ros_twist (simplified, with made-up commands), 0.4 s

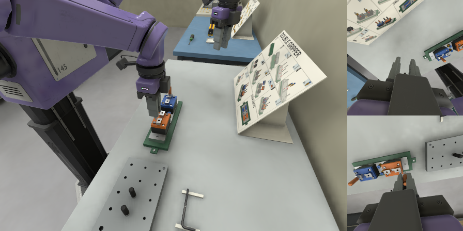R 424 -69 151, -1 -1 -100, 3 -100 1, 12. L 580 246 252, 0 0 -100, -67 -75 0, 26. Base. Camera 580 -408 471, -20 71 -68, 96 27 0

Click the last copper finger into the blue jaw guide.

right_twist: {linear: {x: -0.009, y: 0.215, z: 0.008}, angular: {x: 0.00, y: 0.00, z: 0.00}}
right_gripper: {position: 0.000}
left_twist: {linear: {x: 0.000, y: 0.000, z: 0.000}, angular: {x: 0.00, y: 0.00, z: 0.00}}
left_gripper: {position: 0.026}
cmd_vel: {linear: {x: 0.000, y: 0.000}, angular: {z: 0.000}}
